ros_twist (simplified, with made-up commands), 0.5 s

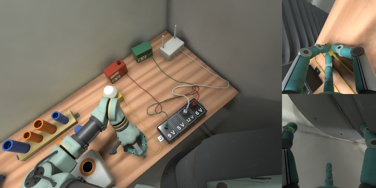R 46 -231 372, 12 0 -99, 94 32 11, 142, tips 0 -82 147, 71 41 147, -71 41 147. L 215 316 800, -58 -34 -74, -11 93 -34, 10, tips 0 14 145, 7 -4 144, -13 -9 145. Camera 130 240 1539, 42 7 -90, -9 -99 -11

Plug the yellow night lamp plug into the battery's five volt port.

right_twist: {linear: {x: 0.000, y: 0.000, z: 0.000}, angular: {x: 0.00, y: 0.00, z: 0.00}}
right_gripper: {position: 0.142}
right_thumb: {thumb_x: 0.000, thumb_y: 0.000, thumb_z: 0.000}
right_index: {index_x: 0.000, index_y: 0.000, index_z: 0.000}
right_middle: {middle_x: 0.000, middle_y: 0.000, middle_z: 0.000}
left_twist: {linear: {x: 0.020, y: -0.028, z: 0.116}, angular: {x: -0.42, y: -0.54, z: -0.77}}
left_gripper: {position: 0.000}
left_thumb: {thumb_x: 0.000, thumb_y: -0.008, thumb_z: -0.002}
left_index: {index_x: 0.000, index_y: 0.000, index_z: 0.000}
left_middle: {middle_x: 0.007, middle_y: 0.006, middle_z: -0.003}
